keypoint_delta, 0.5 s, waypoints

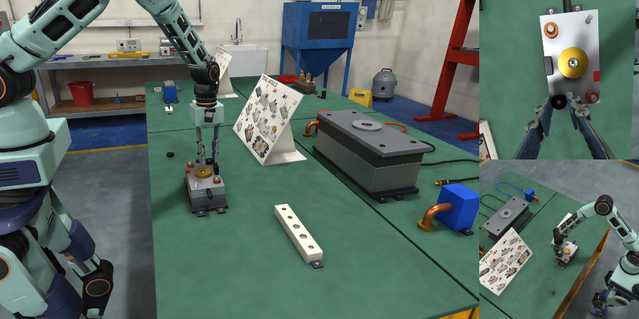R -102 456 969, 0 100 0, -91 0 -42, 29. Base. Camera 552, 0 43 90, 100 0 0

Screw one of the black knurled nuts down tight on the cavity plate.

R499502499471500465529500533 B500500500
